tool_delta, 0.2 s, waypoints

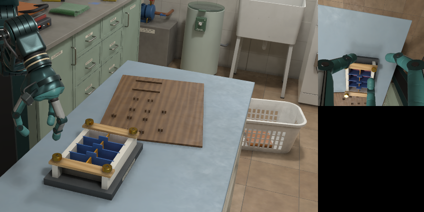R -241 551 968, 0 100 -1, -79 0 61, 70, tips 0 -43 152, 38 22 152, -38 22 153. Base. Camera 800, 3 44 90, 100 -8 0

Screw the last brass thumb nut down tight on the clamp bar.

R538522520500499499499t500501500i499499500m501499500 B500500500
